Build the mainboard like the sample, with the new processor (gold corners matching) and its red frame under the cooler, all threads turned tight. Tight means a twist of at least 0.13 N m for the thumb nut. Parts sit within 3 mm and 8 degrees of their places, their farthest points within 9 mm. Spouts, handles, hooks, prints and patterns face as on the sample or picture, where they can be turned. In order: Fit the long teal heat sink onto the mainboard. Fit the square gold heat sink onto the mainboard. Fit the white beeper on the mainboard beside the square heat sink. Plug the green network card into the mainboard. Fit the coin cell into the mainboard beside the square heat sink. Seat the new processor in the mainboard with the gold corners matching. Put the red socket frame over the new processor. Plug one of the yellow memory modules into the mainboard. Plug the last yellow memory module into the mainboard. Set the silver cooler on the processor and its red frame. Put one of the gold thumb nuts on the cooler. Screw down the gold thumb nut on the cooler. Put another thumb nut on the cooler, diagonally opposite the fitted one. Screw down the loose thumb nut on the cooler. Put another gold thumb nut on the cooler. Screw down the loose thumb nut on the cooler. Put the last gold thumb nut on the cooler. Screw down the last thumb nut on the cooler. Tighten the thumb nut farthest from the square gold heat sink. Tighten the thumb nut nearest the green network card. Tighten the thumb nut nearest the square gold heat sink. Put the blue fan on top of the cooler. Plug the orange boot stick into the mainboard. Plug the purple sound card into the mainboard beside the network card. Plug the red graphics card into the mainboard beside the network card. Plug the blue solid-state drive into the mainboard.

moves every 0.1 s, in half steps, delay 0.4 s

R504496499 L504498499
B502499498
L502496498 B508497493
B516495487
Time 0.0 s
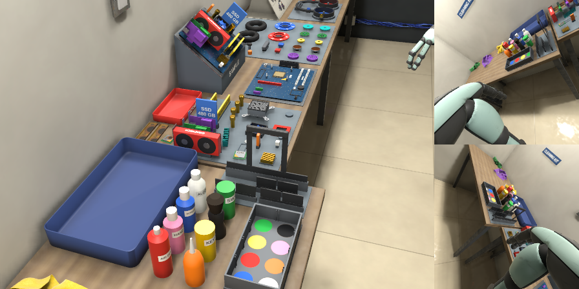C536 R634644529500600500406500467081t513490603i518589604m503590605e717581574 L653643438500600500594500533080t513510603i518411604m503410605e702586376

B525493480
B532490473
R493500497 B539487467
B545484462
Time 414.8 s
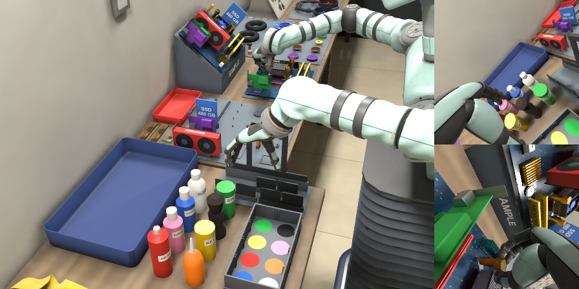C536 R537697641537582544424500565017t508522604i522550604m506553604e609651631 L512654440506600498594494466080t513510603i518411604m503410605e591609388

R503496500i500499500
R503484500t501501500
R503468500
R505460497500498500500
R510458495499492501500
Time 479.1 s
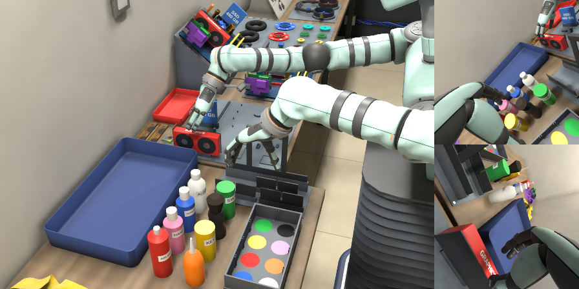C536 R476685528460591515466500406038t513514604i518565605m503565605e567656569 L512655440506600498594494466080t513510603i518411604m503410605e591609388

hold
hold
hold
R506508500
R504520501
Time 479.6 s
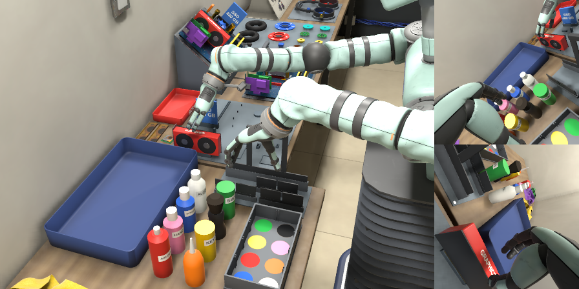C536 R476685529460590515466500406038t513514604i518565605m503565605e567656569 L512655440506600498594494466080t513510603i518411604m503410605e591609388

R503526503
R503528503
R504524501
R504516501t500503500i500497500m500498500
R504508501t500505500i500495500m500495500
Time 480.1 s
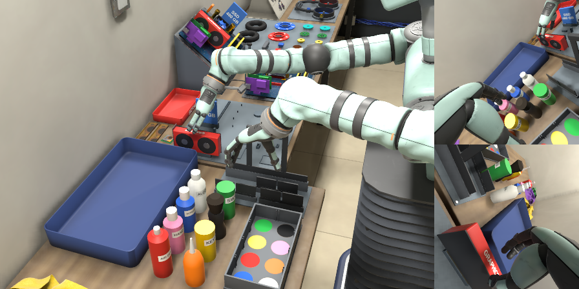C536 R477688529460590515466500406038t513514604i518565605m503565605e568657569 L512655440506600498594494466080t513510603i518411604m503410605e591609388

R504502501t500505500i500495500
Rt500504500i500495500m500495500
R504498501t500504500i500495500m500495500
R504498501i500495500m500495500
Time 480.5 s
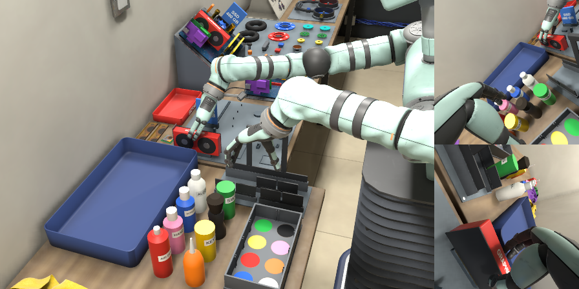C536 R476694529460590515466500406037t513515604i518564605m503564605e568660569 L512655440506600498594494466080t513510603i518411604m503410605e591609388

R504500501t500504500i500500499m500495500
Rt500503499i500498499m500500499
Rt501509498i500494499m500499499
Rt501514496i500490498m500496498
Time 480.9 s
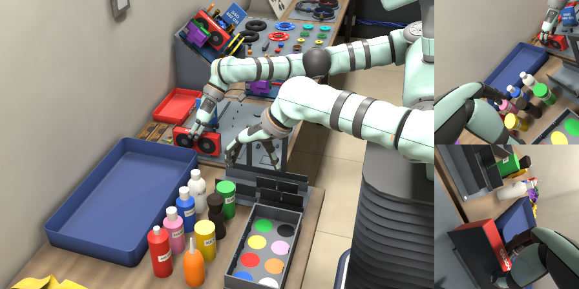C536 R476695529460590515466500406026t513520604i518558605m503558605e568660568 L512655440506600498594494466080t513510603i518411604m503410605e591609388

R504494501
R504478501t501514496i499490497m500494498
R504458501
R506434502m501495499
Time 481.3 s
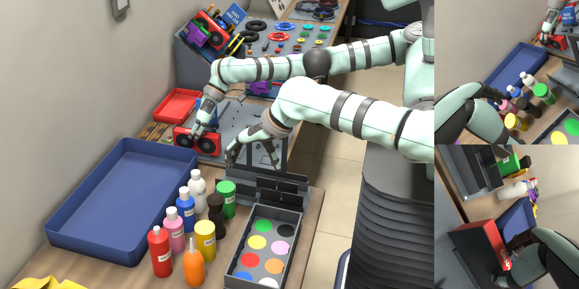C536 R476695529460590515466500406024t513521604i518557605m503558605e568660568 L512655440506600498594494466080t513510603i518411604m503410605e591609388

R509414502
R512404508
R517404517497500500500
R530420542
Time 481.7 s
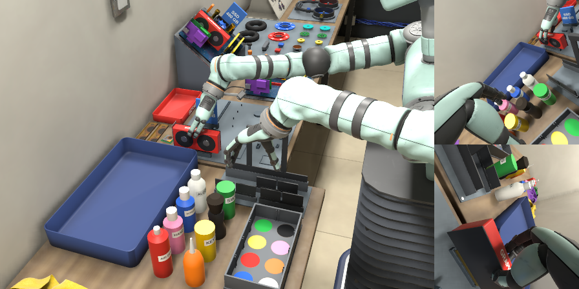C536 R476691529460591515466500406022t513522604i517556605m503557605e568659569 L512655440506600498594494466080t513510603i518411604m503410605e591609388

R545444567
R555468583
R559486590500500497500
R562494590
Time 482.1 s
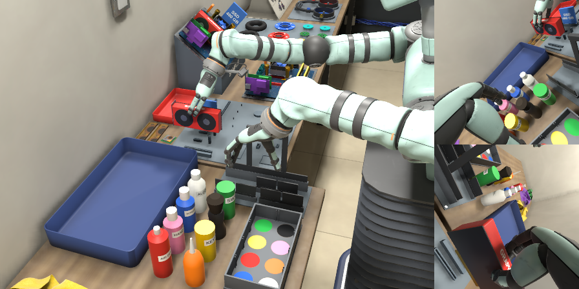C536 R478672531460591514466500406022t513522604i517556605m504557605e567650571 L512655440506600498594494466080t513510603i518411604m503410605e591609388

R562496590
R561496591500500497500
R561494591
R559494590
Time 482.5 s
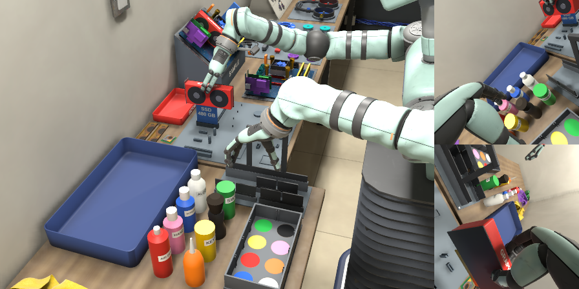C536 R488665547460591514466499406022t513522604i517556605m504557605e572655589 L512655440506600498594494466080t513510603i518411604m503410605e591609388

R559496590500500497500
R561496591
R561496591500500497500
R561494591
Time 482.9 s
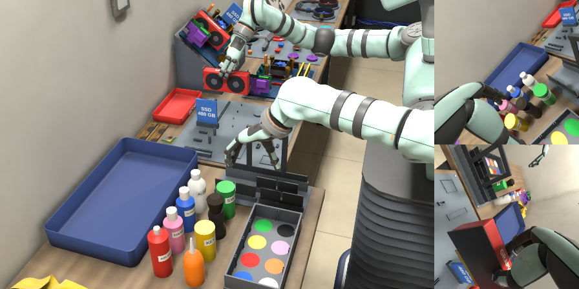C536 R501664567461591514466500406022t513522604i517556605m504557605e582660607 L512655440506600498594494466080t513510603i518411604m503410605e591609388

R561494591
R561496591498500496500
R559496590
R559496590
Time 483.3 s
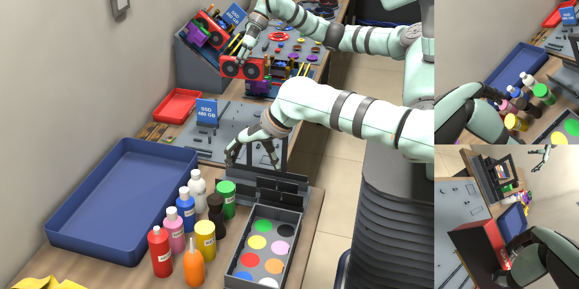C536 R514663586461591514466500406022t513522604i517556605m504557605e595661620 L512654440506600498594494466080t513510603i518411604m503410605e591609388

R559500590
R556516582e552510519
R548536569
R533564548500500497500
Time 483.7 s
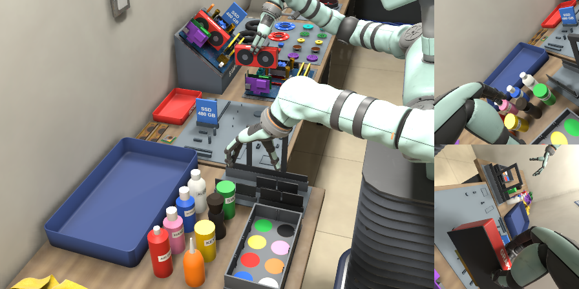C536 R526663606463592513466499406022t513522604i517556605m504557605e609660630 L512654440506600498594494466080t513510603i518411604m503410605e591609388

R517582526
R508580509
R504566501
R503546497
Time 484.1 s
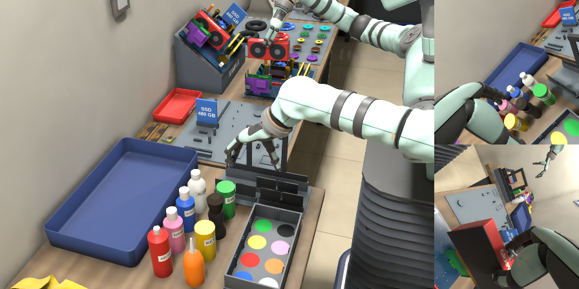C536 R538667623463592513466499406022t513522604i517556605m504557605e621662635 L512654440506600498594494466080t513510603i518411604m503410605e591610388

R503526497
R503510497
hold
hold
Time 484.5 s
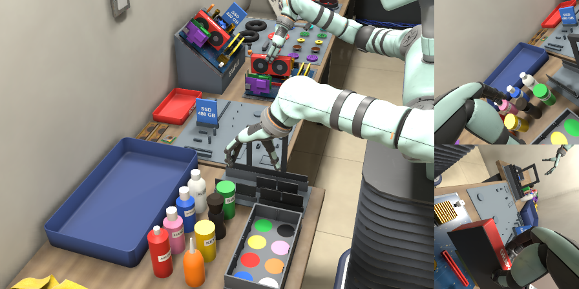C536 R540684627464592512466499406022t513522604i517556605m504557605e626672633 L512654441506600498594494466080t513510603i518411604m503410605e591610388

R503494500
hold
hold
R501494499
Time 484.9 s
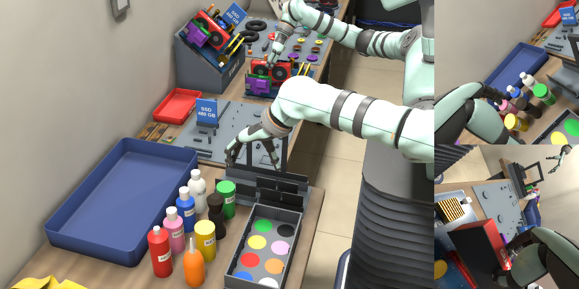C536 R540689627464592513466500406022t513522604i517556605m504557605e627674633 L512654441506600498594494466080t513510603i518411604m503410605e591609388

R500494497
hold
hold
Rt501513497i500490498m499494498
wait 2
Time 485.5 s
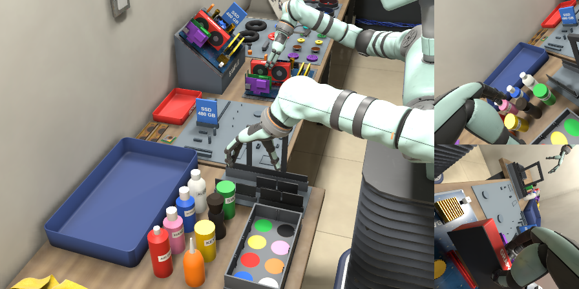C536 R540689627464592513466500406022t513522604i517556605m504557605e627674633 L512654441506600498594494466080t513510603i518411604m503410605e591609388

R501498499500498500500
R501500499
R503500500
R503500500
R503502500
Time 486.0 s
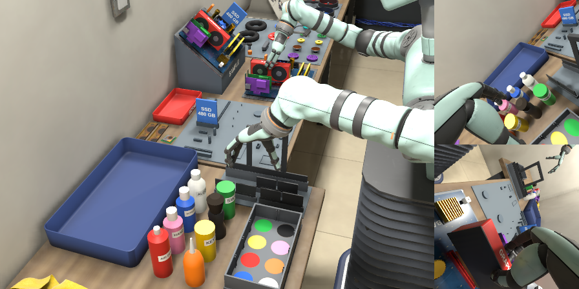C536 R540689627464592513466500406022t513521604i518556606m503556605e627674633 L512654441506600498594494466080t513510603i518411604m503410605e591609388

R501500499
R499498499
hold
R500496500501500501500
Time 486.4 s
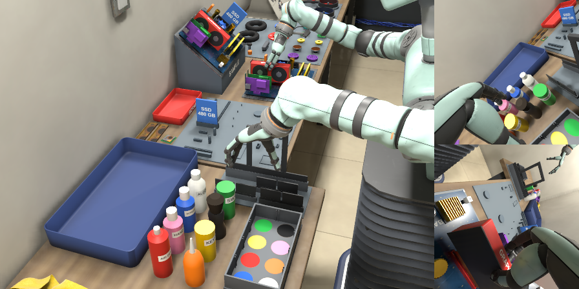C536 R539690627464592512467500406022t513521604i518556606m503556605e627675632 L512654441506600498594494466080t513510603i518411604m503410605e591609388

R500496500502500504500
hold
R503498500500500503500
R503500500
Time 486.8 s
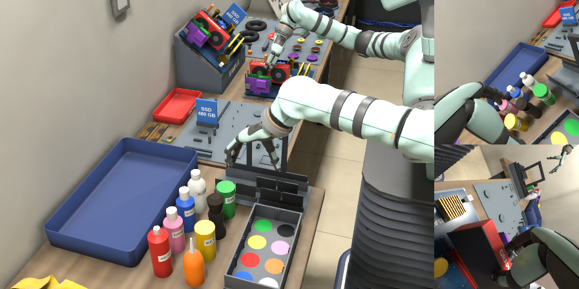C536 R539690627464592512467500406022t513521604i518556606m503556605e626675632 L512654441506600498594494466080t513510603i518411604m503410605e591609388

hold
hold
R503502500t501519494i500489496
R507508501t503530488i499481492m501490496
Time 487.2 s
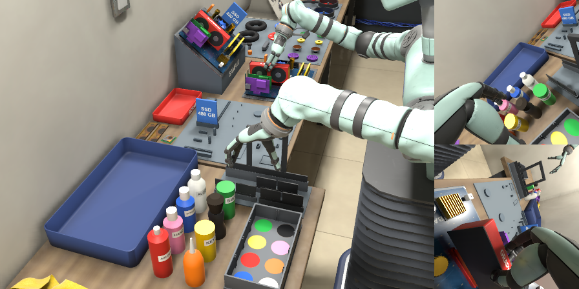C536 R539690627462592513467500406022t513521604i518556606m503556605e627676632 L512654440506600498594494466080t513510603i518411604m503410605e591609388

R509510502t505537481i499475488m501487494
R507512504i499475489
R503514505t505537481i500474488m501486494
R501518508
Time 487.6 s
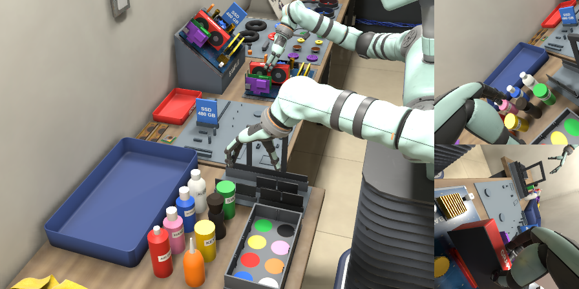C536 R539691627462591513467500406022t512522604i518556605m503556605e627676632 L512654440506600498594494466080t513510603i518411604m503410605e591609388

Ri500473488
R501514508501500499500
hold
R502514507
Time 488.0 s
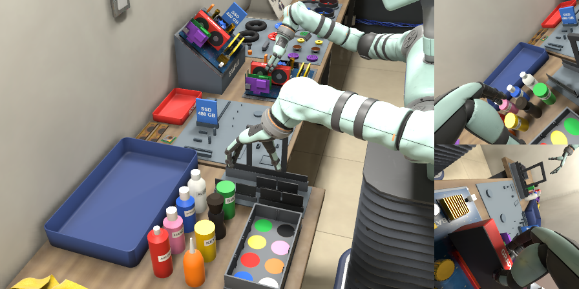C536 R540692627461591513467499406020t511524604i516556605m502556605e628677632 L513655440506600498594494466080t513510603i518411604m503410605e591610388

Rt507538479i499471487m502485494
R502518510t507540478i499470486m502484494
R504522511
R504526511t507540477e497516492
R504528514
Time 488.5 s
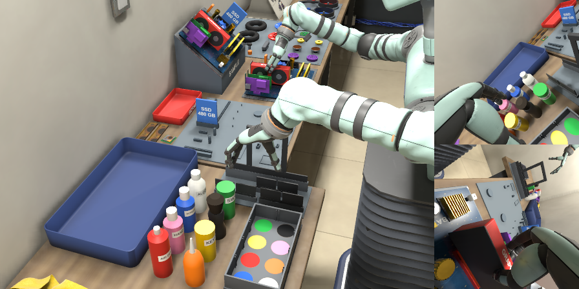C536 R540692627461591513467499406020t511524603i517556605m502557605e628677632 L512655440506600498594494466080t513510603i518411604m503410605e590610388

R501528514
R504528514
R504528514
hold
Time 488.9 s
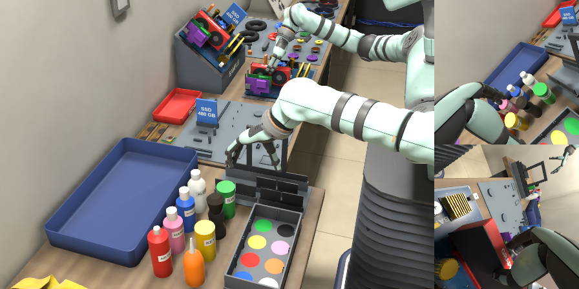C536 R540693627460591513467499406020t512524603i518557605m504557605e628678631 L513655440506600498594494466080t513510603i518411604m503410605e590610388

hold
R502510504
R500496497t505531485i499476490m500487495
R501494496t501512497i500491498m500495499
R504494498t499500500i500501500m500501500
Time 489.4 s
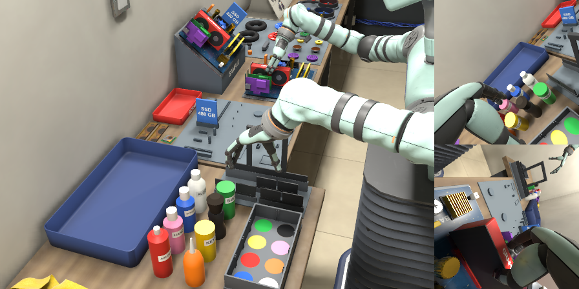C536 R540693627460591513467498406020t512525603i518557605m504558605e628679631 L513655439506600498594494466080t513510603i518411604m503410605e590610388

R504494498t499500500i499502500
R504490498t499500499i499502500m500502500
R501476499t499499499i500502500m500502500
R501460499t500494500i500505500m500506500
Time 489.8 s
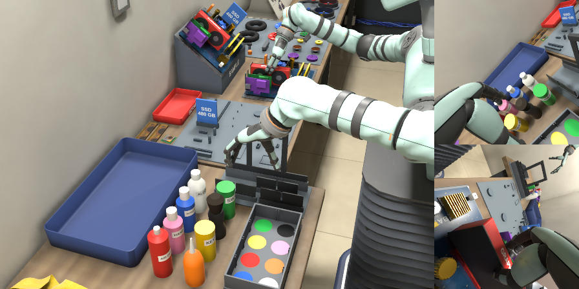C536 R540693627462591513467499406021t513524604i518557606m504558605e628678631 L512655441506600498594494466080t513510603i518411604m503410605e590610388

R497446495t500493501
R488440484t501495501i500502500m499503500
R470454465m499499500
R453474445499500499500t501503501i500496500m499497500
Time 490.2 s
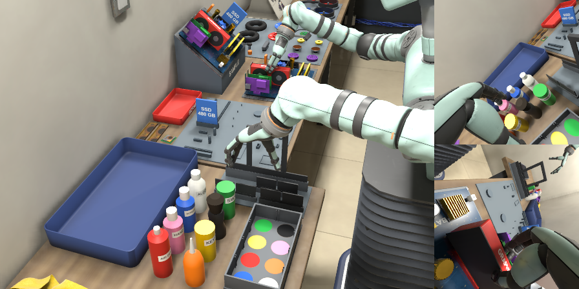C536 R540691627462591513467500406026t512522603i518560606m504560605e628677632 L512654441506600498594494466080t513510603i518411604m503410605e591609388

R441486431t500505500i500494500m500495500
R435490426499500499500t500505500i500493500m500495500
R433490425t500505500i500494500m500495500e422500461
R434492423499502499500t500504500m500495500e423500454
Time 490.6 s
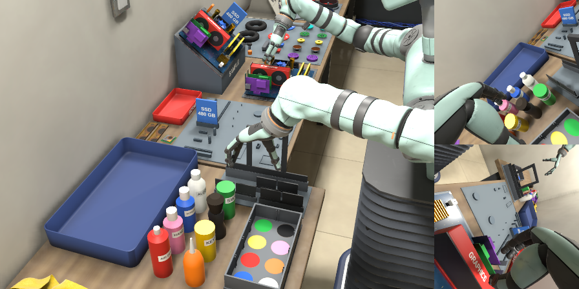C536 R536680623462591514467500406036t512516604i518564606m504564605e622670633 L513654440505600498594494466080t513510603i518411604m503410605e591609388

R434492423t501510498i500492498m500496499e426496451
R434492423500500500500t500501500i500499500m500498500
R434494423499500499500t499500500i500501500m500499500
R433494425499502499500t500497500
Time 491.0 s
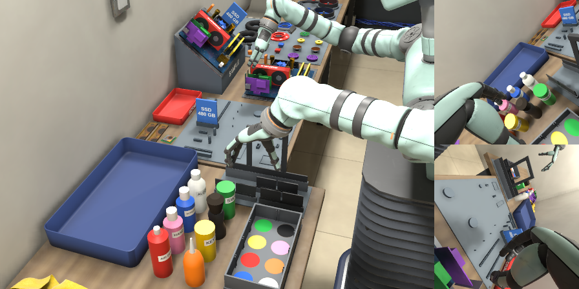C536 R522678607464592513467500406025t513521605i518557606m503559605e607669627 L512654440506600498594494466080t513510603i518411604m503410605e591609388

R435492426t500499500
R436492425500500500500
R436494427
R442496433499502499500
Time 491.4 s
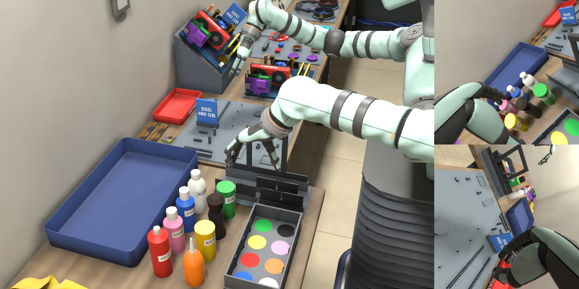C536 R507677590466593512466500406017t513525604i518553605m503555605e592666616 L512654440506600498594494466080t513510603i518411604m503410605e591609388

R454508446
R469522462
R485526481
R497524495
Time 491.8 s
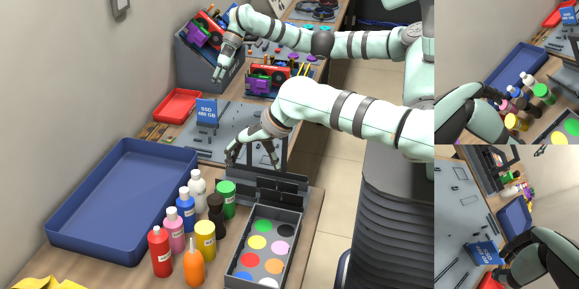C536 R492675574467594512466500406018t513524604i518555605m503555605e578660601 L512654440506600498594494466080t513510603i518411604m503410605e591609388

hold
R504502501
hold
hold
